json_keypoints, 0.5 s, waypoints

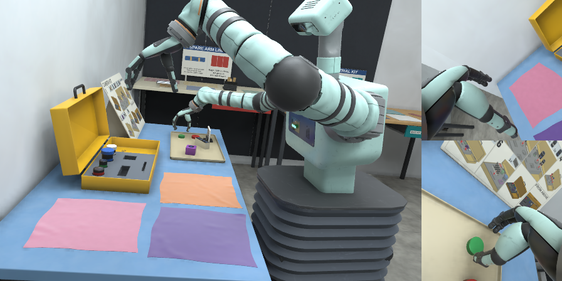R 376 -723 50, 0 0 -100, 92 -38 0, 50, tips 13 8 104, 18 71 105, 4 71 105. L 548 153 372, 0 0 -100, -100 0 0, 81, tips 13 10 103, 18 -89 104, 3 -90 105. Base. Camera 566 955 488, -19 -94 -28, -98 17 11
{"right": {"points": [375.4, -723.8, 169.5, 343.4, -709.9, 49.5, 408.0, -736.5, 49.5], "thumb": [12.5, 8.3, 104.4], "index": [17.5, 70.7, 105.2], "middle": [3.6, 70.8, 105.1]}, "left": {"points": [548.1, 152.7, 491.8, 497.6, 152.8, 371.9, 598.2, 152.9, 371.7], "thumb": [12.7, 10.3, 103.3], "index": [17.8, -89.0, 104.3], "middle": [3.4, -89.5, 105.3]}, "base": [0.0, 0.0, 0.000]}

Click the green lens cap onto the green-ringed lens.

{"right": {"points": [374.8, -722.2, 136.8, 342.8, -709.1, 16.7, 407.2, -736.2, 16.9], "index": [17.5, 70.9, 105.2], "middle": [3.9, 70.6, 105.1]}, "left": {"points": [548.0, 152.9, 491.8, 497.6, 152.9, 371.8, 598.2, 153.0, 371.7]}, "base": [0.1, 0.1, 0.000]}
